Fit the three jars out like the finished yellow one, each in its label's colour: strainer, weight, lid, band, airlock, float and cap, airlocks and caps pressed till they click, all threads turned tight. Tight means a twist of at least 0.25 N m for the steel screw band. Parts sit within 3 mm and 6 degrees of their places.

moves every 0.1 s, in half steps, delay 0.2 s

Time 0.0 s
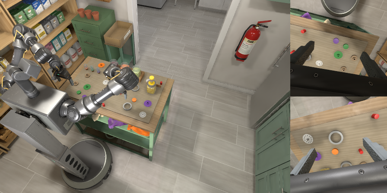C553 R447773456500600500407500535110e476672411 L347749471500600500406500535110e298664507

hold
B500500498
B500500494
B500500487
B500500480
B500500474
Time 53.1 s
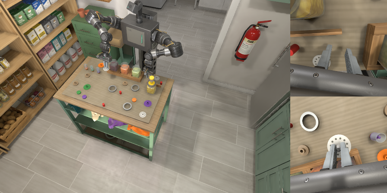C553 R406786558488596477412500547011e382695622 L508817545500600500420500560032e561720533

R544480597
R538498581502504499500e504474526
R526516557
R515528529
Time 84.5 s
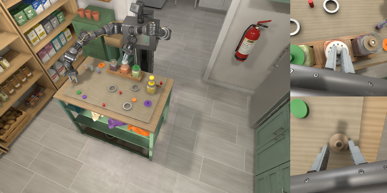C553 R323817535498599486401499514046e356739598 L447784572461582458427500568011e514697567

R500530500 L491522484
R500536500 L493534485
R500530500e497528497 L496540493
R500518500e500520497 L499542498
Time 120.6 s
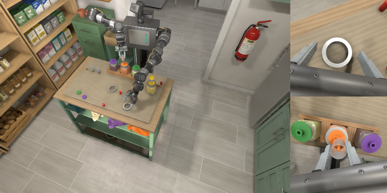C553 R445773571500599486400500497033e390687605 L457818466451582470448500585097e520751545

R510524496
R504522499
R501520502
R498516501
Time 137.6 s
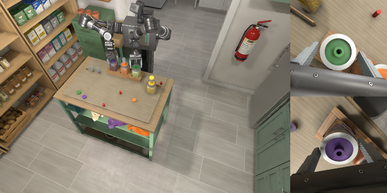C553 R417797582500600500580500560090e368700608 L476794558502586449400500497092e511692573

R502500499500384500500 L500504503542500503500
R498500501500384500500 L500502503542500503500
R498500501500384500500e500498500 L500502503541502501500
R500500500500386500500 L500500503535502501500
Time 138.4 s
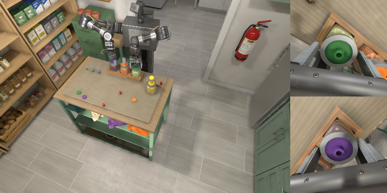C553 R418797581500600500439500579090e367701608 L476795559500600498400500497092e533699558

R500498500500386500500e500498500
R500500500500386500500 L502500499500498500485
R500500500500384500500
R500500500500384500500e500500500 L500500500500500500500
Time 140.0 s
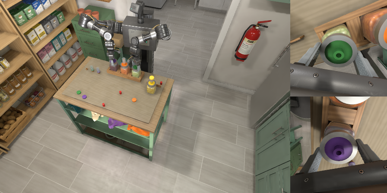C553 R418797581500600500503500400079e368701608 L476796559500600500451500587079e533697560

R500500500500518500500 L500500500500606500500
R500500500500546500500 L500500500500608500500e493484514
R500500500500576500500 L500500500498606501500
R500500500500594500500e500498500 L500500500498606501500
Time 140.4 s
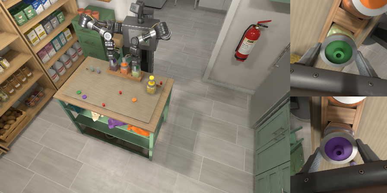C553 R418797581500600500490500401079e367701608 L476796559500600500531500595079e531694563

R500500500500604500500 L500500500500606500500
R500500500500606500500 L500500500500606500500
R500500500500606500500e501498502 L500500500498606501500e490486516
R500500500500606500500 L500500500498606501500
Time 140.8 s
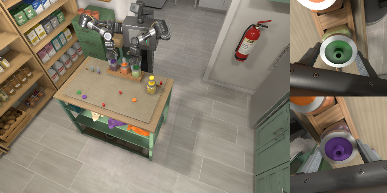C553 R418797581500600500436500424079e368701608 L476796559500600500582500557079e530692565

R500500500500608500500 L500500500498596501500
R500500500500608500500e501498502 L500500500500578500500
R500500500500608500500 L500500500500552500500
R500500500500608500500 L500500500500526500500
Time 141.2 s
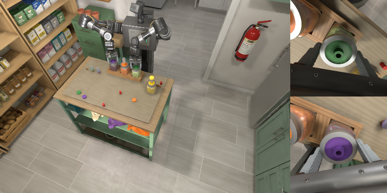C553 R418797582500600500401500487079e368701607 L476796559500600500600500492079e528689568

R500500500500606500500e500498500
R500500500500606500500
R500500500500608500500
R500500500500608500500e501498502
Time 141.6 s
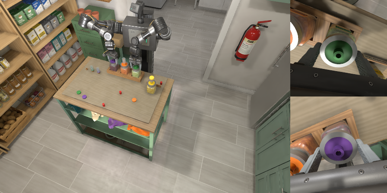C553 R418797581500600500418500557079e368701608 L476796559500600500597500475079e528689569

R500500500500608500500
R500500500500606500500
R498500501500608500500e501498502
R497500500500610500500
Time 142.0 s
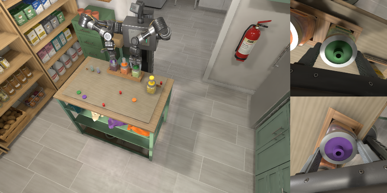C553 R418797581500600500487500599080e368701608 L476796559500600500597500475079e528689569

R499500498500602500500
R500500500500584500500
R500500500500560500500
R500500500500530500500
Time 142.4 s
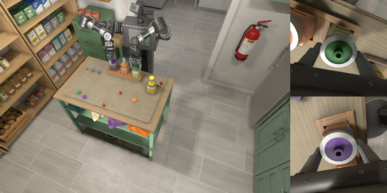C553 R417797582500600500544500590080e368701608 L476796559500600500597500475079e528689568

hold
hold
R500500500500508500514 L500500500500500500511
hold
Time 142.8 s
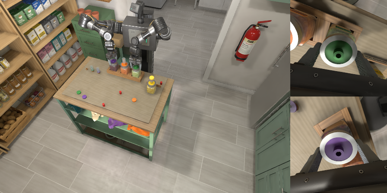C553 R417797582500600500558500581078e367701608 L476796559500600500597500475079e528689569

hold
hold
R500498500 L500500500500494500500
R500484500 L500500500500466500500
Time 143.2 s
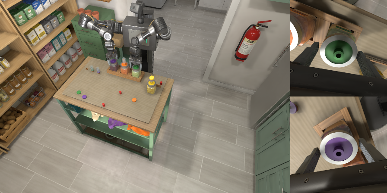C553 R417797582500600500560500580092e367701608 L476796559500600500597500475090e528689568

R500466500 L500498500500436500500
R499448498500496500500e505466530 L501498502498408501500e508506491
R493442498500492500500 L501500502498394501500
R478460496500482500500 L501500502500390500500
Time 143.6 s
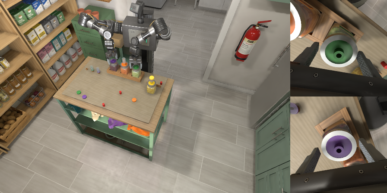C553 R417793581500600500561500579092e367699609 L476796559500600500600500505090e528690567

R459486493500474500460 L499500498501386502500e509514486
R440506489501466502500 L499500498500388500500
R430512487501460502500 L499500498500386500500
R426512488500458500500 L498500501500386500500
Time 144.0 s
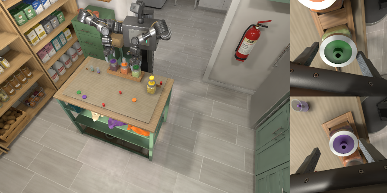C553 R410787580500600500546500589080e364697617 L476796559500600500561500579090e530692564

R427512486500458500500e464518526 L501500502500386500500e505512488
R426512485498458501500e470514526 L501500502500388500500
R426512485498458501500 L500500500500388500500
R424514486500458500500 L500500500500386500500
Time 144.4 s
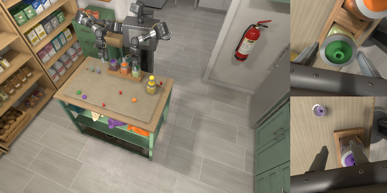C553 R395789577500600500519500598052e356701622 L476796559500600500488500599090e532695562

R430518487500458500500 L500500500500388500500
R437532488498458501500 L500500500500388500500e503510492
R447550491498458501500 L500500500500388500500
R464564495500464503500e477548488 L502498499500386500500
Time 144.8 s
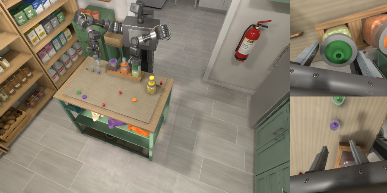C553 R382792575501600500494500600052e352704625 L476796559500600500428500569090e533698559

R479564497501474502500e478550484 L500500500500386500500
R492546497500486500500 L500502500500388500500
R499526498500492500500 L500500500500386500500
L501500502500388500500e502512493
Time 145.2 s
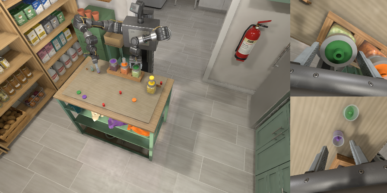C553 R376804574500600501472499596052e347713624 L476796559500600500400500498090e534700558

L501498502500386500500
L501498502500388500500
R500500500 L500500500500386500500
L500502500500388500500e501514492
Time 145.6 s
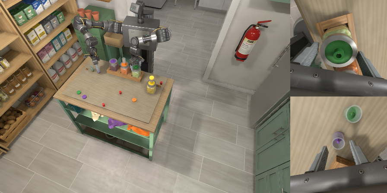C553 R376806574500600501469499595052e347715623 L476796559500600500431500428090e534703556

L502500499500386500500
L500500500500386500500
L500500500500390500500e501512492
L500500500500408500500
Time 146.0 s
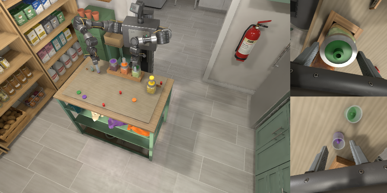C553 R376806574500600501469499595052e347715623 L476796559500600500503500400090e535706554

L500500500500428500500
L501500502501460502500
L501500502
L501500502500498500500
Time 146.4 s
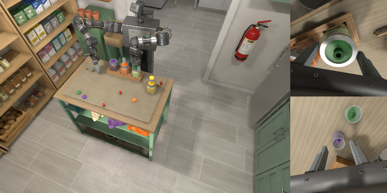C553 R376806574500600501469499595052e347715623 L476796559500600500558500418090e534708552

L500500500500500500483
hold
hold
hold
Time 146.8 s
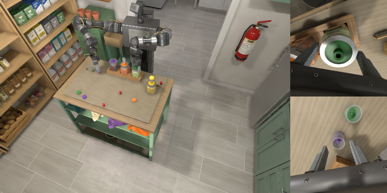C553 R376806574500600501469499595052e347715623 L476796559500600500560500420089e535709552

hold
hold
R500516500 L500500500500534500500
R500532500 L500500500500570500500e497488508
R500546500 L500500500499598498500
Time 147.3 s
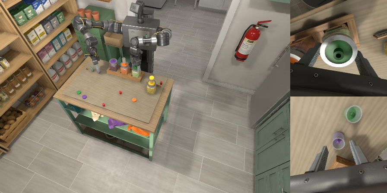C553 R376806574500600501469499595052e347715623 L476796559500600500559500419079e535709552

R500548500e486544491 L500500500499610498500
R500536500 L500500500500614500500
R500520500500500500471 L500500500500618500500
L502500499500618500500e496482511
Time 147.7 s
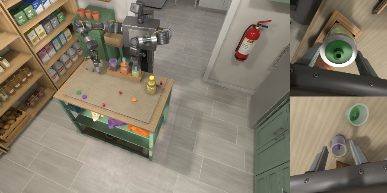C553 R376815574500600501469499595052e345720620 L476796559500600500495500400079e535707553

L502500499500616500500
L502500499500616500500
L500500500498618501500
L500500500498618501500e495480512
